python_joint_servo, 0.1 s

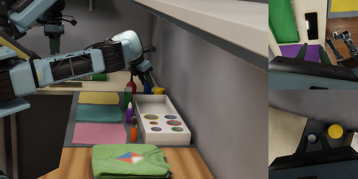R joints 140 14 -100 65 79 -69 53, 749 -89 833, 51 1 -86, 3 -100 1, 41. L joints 137 46 -64 113 109 -116 28, 453 222 940, 0 0 -100, -71 -71 0, 40. Torso joints 217. Base. Camera -166 -1295 1239, 55 79 -28, 83 -56 5
right.servo_j([2.441, 0.252, -1.744, 1.140, 1.375, -1.204, 0.920])
right.gripper.move(0.041)
left.servo_j([2.388, 0.801, -1.126, 1.966, 1.903, -2.030, 0.482])
left.gripper.move(0.040)
torso.move(0.217)
base.move(0.000, 0.000, 0.000)

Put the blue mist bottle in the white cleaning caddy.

right.gripper.move(0.001)
